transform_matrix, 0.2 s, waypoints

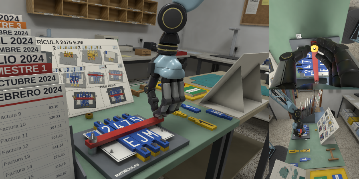R 608 101 85, 0 0 -100, -99 -13 0, 23, tips 0 -23 175, 30 15 177, 0 23 178, -30 17 176. Base. Camera 97 511 335, 82 -49 -29, -49 -87 9
matrix: 0.131 -0.991 -0.003 0.608 -0.991 -0.131 -0.001 0.101 0.001 0.003 -1.000 0.085; gripper: 0.023; thumb: 0.000 -0.023 0.175; index: 0.030 0.015 0.177; middle: 0.000 0.023 0.178; ring: -0.030 0.017 0.176
base: 0.000 0.000 0.000

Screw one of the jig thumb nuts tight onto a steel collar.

matrix: -0.147 -0.989 -0.003 0.607 -0.989 0.147 0.000 0.102 0.001 0.003 -1.000 0.085; gripper: 0.006; thumb: 0.000 0.005 0.161; index: 0.030 0.004 0.171; middle: 0.000 0.005 0.171; ring: -0.030 0.006 0.172
